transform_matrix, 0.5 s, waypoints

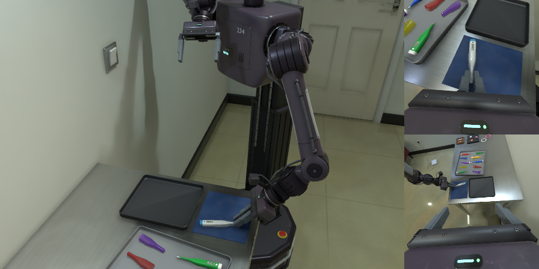R 336 50 384, 47 49 -73, 64 -76 -9, 110. L 464 419 21, 52 -43 -74, -64 -77 0, 9. Camera 1025 987 817, -51 -68 -53, -80 60 0
right matrix: 0.602 0.643 0.474 0.336 0.427 -0.760 0.489 0.050 0.674 -0.092 -0.733 0.384; gripper: 0.110
left matrix: 0.571 -0.637 0.517 0.464 -0.474 -0.771 -0.427 0.419 0.670 -0.001 -0.742 0.021; gripper: 0.009

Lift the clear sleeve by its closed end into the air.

right matrix: 0.483 0.776 0.405 0.368 0.589 -0.630 0.506 0.086 0.648 -0.006 -0.762 0.348; gripper: 0.091
left matrix: 0.533 -0.668 0.519 0.467 -0.511 -0.743 -0.432 0.405 0.674 -0.035 -0.738 0.076; gripper: 0.000
